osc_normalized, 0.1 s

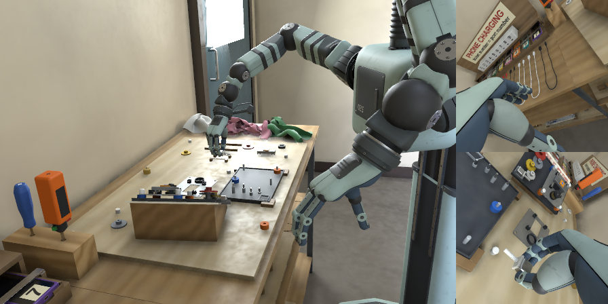R 474 -323 78, -1 -3 -100, 62 79 -3, 16, tips 12 24 104, 20 52 105, 5 53 105, -8 36 47. L 369 409 214, -1 -1 -100, -100 -1 1, 81, tips 13 10 103, 18 -89 104, 3 -89 105, -11 -90 102. Base. Camera 557 897 527, -8 -93 -35, -99 11 -6

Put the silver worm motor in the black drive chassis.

[-0.026, 0.063, -0.003, -0.001, 0.000, 0.116, 0.98, 0.000, 0.000, 0.000, 0.000, 0.000, 0.000, 0.000, 0.000, 0.000, 0.000, 0.000, 0.000, 0.000, 0.000, 0.000, 0.000, 0.000, 0.000, -1.00, 0.000, 0.000, 0.000, 0.000, 0.000, 0.000, 0.000, 0.000, 0.000, 0.000, 0.000, 0.000, 0.000, 0.000, 0.000]
